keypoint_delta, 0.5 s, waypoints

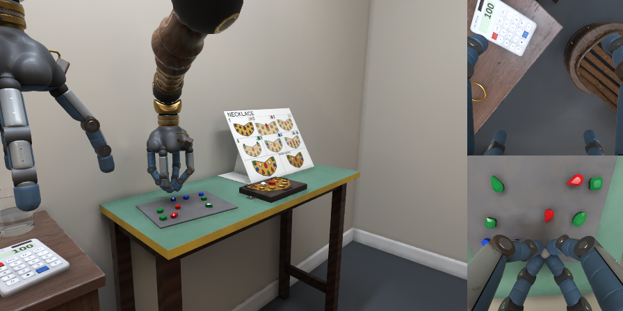R -186 261 853, 0 100 1, -99 -1 11, 13, tips 0 -16 178, 16 0 178, 0 16 177, -16 0 178. L -282 100 379, 0 100 0, 78 0 63, 195, tips 0 110 179, 110 0 179, 0 -110 179, -110 0 179. Camera 323, 0 20 98, 100 0 0

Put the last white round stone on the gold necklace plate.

R668486603488500502513500494t500502499i496500498m500497498r503500498 L500500501500501499500500499
